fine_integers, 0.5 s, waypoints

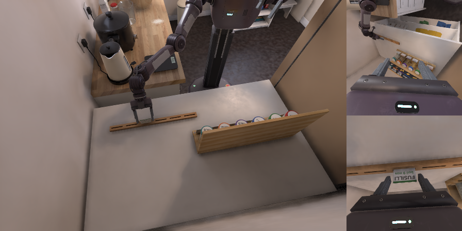R 724 -521 47, 64 14 -75, -21 98 0, 75. L 333 66 413, 46 -45 -76, -9 84 -54, 80. Base. Camera 1157 -308 862, -49 -6 -87, -4 100 -4
72413,-52084,4732,-2571,24125,985,7518,33261,6565,41251,-3047,25828,-7339,8000,0,0,0

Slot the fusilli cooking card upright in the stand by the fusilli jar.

72419,-52056,4730,-2567,24121,983,5718,33261,6586,41254,-3050,25830,-7343,8000,81,-44,1
